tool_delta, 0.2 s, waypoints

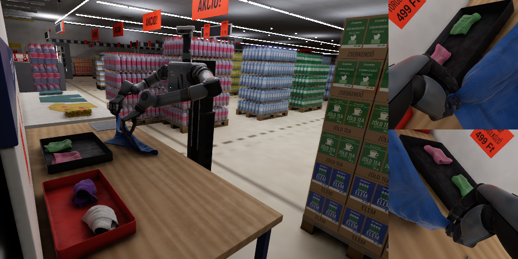R -531 381 1564, -5 100 -8, -50 -9 -86, 0, tips 18 43 122, 24 57 124, 6 56 124, -13 52 121. L -349 400 1213, -1 100 -1, 97 1 24, 3, tips 16 -39 121, 25 -59 123, 6 -59 124, -13 -56 121. Base. Camera 537, 1 29 96, 100 -4 0

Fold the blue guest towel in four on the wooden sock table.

R497519466500500501500t501509497i499492497m500498499r500500500 L495506469501500496497t502491497i499506498m500502499r500501500 B500500500
